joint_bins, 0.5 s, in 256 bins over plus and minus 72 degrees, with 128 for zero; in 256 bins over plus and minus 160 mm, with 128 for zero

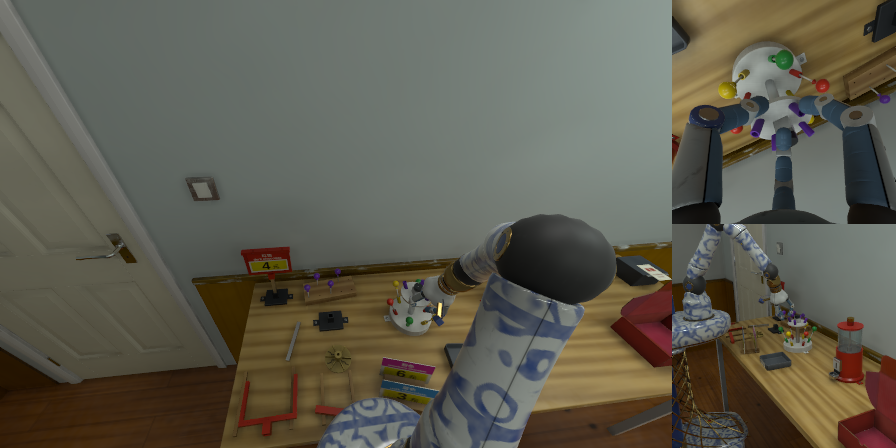R joints 43 23 10 121 29 28 -95, 459 -187 189, 33 13 -94, 76 55 34, 36, tips 0 -26 146, 22 13 146, -22 12 146. Torso joints 586. Base. Camera 26 141 845, 80 -9 -59, -12 -99 0

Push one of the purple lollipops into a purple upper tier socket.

80 136 109 111 109 131 197 66 128 128 128 128 128 128 127 129 128 128 128 128 128
